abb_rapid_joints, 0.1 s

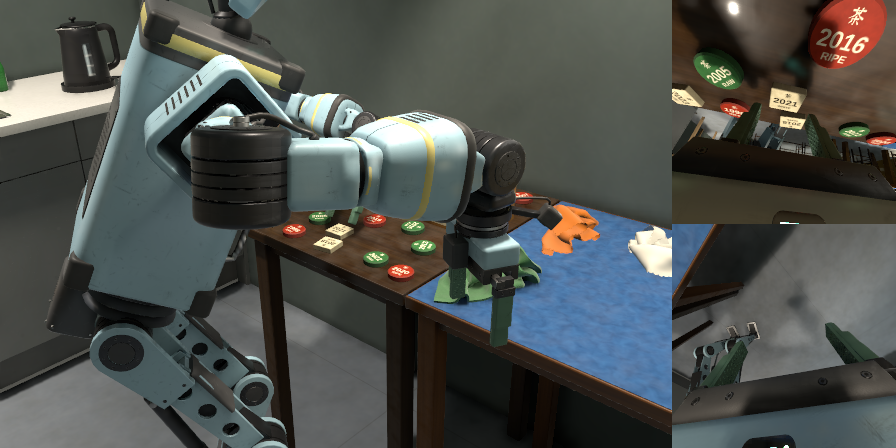R joints 62 105 -42 120 -81 80 -161, 336 -507 957, 0 0 -100, 0 -100 0, 110. L joints 80 50 -74 112 97 -87 -91, 342 183 806, -45 -27 -85, 52 -85 0, 62. Torso joints 412. Base. Camera -29 -1198 1442, 23 88 -42, 96 -27 -4
T_ROB_R: MoveAbsJ [62.1,105.5,-41.5,119.6,-81.3,80.0,-160.9], vmax, fine, tool0;
T_ROB_R: g_MoveTo 110.0;
T_ROB_L: MoveAbsJ [80.2,50.3,-74.2,112.2,96.6,-86.9,-90.8], vmax, fine, tool0;
T_ROB_L: g_MoveTo 61.9;
Set_torso [411.8];
Set_base [0.0,0.0,0.0];

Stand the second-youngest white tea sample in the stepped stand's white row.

T_ROB_L: MoveAbsJ [79.4,50.0,-74.6,111.6,95.5,-86.1,-91.1], vmax, fine, tool0;
